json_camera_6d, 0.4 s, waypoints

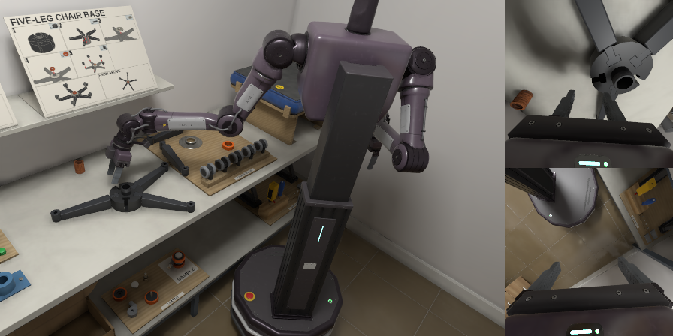R 484 -40 1632, -13 80 58, -28 -59 76, 110. L -507 30 1356, -39 85 35, 51 51 -69, 54. Base. Camera 961, 13 -80 -58
{"right": {"position": [0.484, -0.040, 1.632], "rotation": [-0.951, 0.067, -0.302, -0.282, -0.591, 0.756], "gripper": 0.110}, "left": {"position": [-0.507, 0.030, 1.356], "rotation": [0.768, 0.095, 0.633, 0.508, 0.513, -0.692], "gripper": 0.054}, "base": [0.000, 0.000, 0.000]}

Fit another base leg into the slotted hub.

{"right": {"position": [0.484, -0.040, 1.632], "rotation": [-0.951, 0.067, -0.303, -0.282, -0.590, 0.756], "gripper": 0.110}, "left": {"position": [-0.463, -0.044, 1.484], "rotation": [0.707, 0.180, 0.684, 0.553, 0.462, -0.694], "gripper": 0.054}, "base": [0.000, 0.000, 0.000]}
